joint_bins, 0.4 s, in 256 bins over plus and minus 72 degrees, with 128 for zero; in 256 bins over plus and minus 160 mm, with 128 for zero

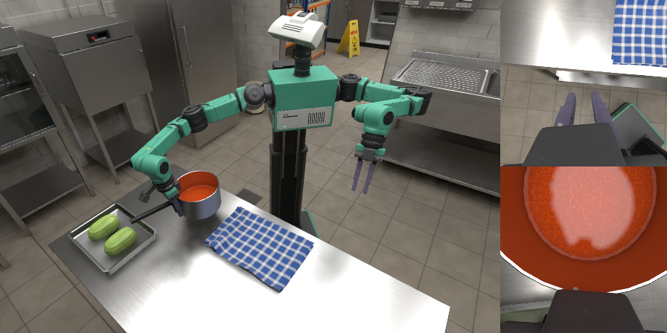R joints 36 78 -33 54 -97 94 27, 376 -533 76, -8 11 -99, 84 55 -1, 18. L joints 91 49 -82 119 80 -77 37, 511 72 213, 35 -24 -91, -57 -82 0, 22. Torso joints 838. Camera 1131 -335 831, -79 8 -61, 13 99 -4

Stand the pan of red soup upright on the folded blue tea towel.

142 113 127 131 117 133 157 0 128 128 128 128 128 128 128 71 128
